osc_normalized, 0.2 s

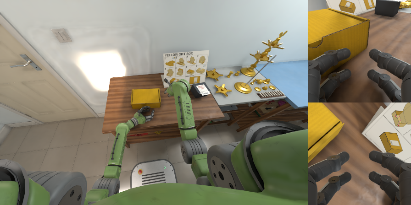R 618 -209 931, 66 -2 -75, 50 -74 46, 28, tips 18 -22 147, 18 22 147, -18 22 147, -18 -22 147. L 513 -40 816, 58 -76 -27, -80 -61 0, 27, tips 18 21 147, 18 -22 146, -18 -21 147, -18 21 147. Base. Head -8 55. Camera 104 -10 1520, 57 -8 -82, -14 -99 0

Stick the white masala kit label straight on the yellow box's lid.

[-0.042, -0.337, 0.046, -0.204, -0.156, 0.195, 0.55, 0.000, 0.000, 0.000, 0.000, 0.000, 0.000, 0.000, 0.000, 0.000, 0.000, 0.000, 0.000, 0.002, 0.001, -0.001, 0.000, 0.000, 0.000, 0.58, 0.000, 0.000, 0.000, 0.000, 0.000, 0.000, 0.000, 0.000, 0.000, 0.000, 0.000, 0.000, 0.000, 0.000, 0.000, 0.000, 0.000]
